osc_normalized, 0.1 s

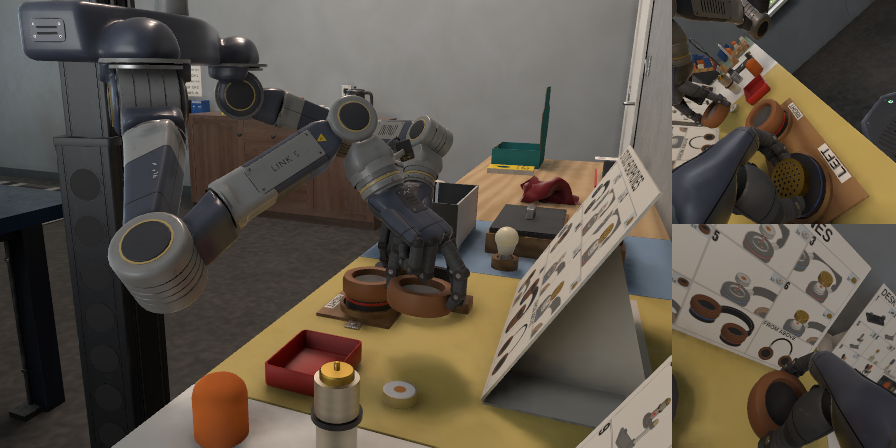R 496 -297 97, 0 0 -100, 87 -50 0, 82, tips 15 0 126, 24 98 127, 6 97 126, -10 40 63, -21 39 57. L 452 -26 49, 0 0 -100, 30 95 0, 44, tips 18 -17 124, 24 -76 125, 5 -75 125, -10 -41 57, -22 -41 52. Base. Camera 492 -1017 373, -15 96 -26, 99 16 1

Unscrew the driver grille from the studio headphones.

[-0.001, 0.002, 0.001, 0.000, 0.000, 0.000, -0.40, 0.000, 0.000, 0.000, 0.000, 0.000, 0.000, 0.000, 0.000, 0.000, 0.000, 0.000, 0.000, -0.003, -0.002, -0.009, 0.005, 0.003, 0.006, 0.007, 0.000, 0.268, 0.38, -0.011, 0.002, 0.002, 0.000, 0.000, 0.000, 0.000, 0.000, 0.000, -0.006, -0.009, -0.009, -0.003, -0.010, -0.006, 0.000, 0.000, 0.000]
